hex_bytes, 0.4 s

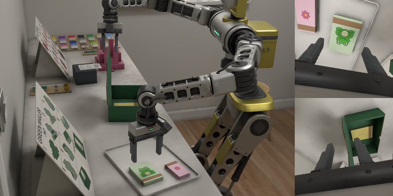R -167 553 1722, -1 96 -27, 100 3 4, 44. L 6 702 1072, 0 100 0, -86 0 -51, 83. Base. Camera 792, 1 42 91, 100 -1 0

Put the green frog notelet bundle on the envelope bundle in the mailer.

80080080080080080098A7EE809A5C8037FF84E3F9800800800
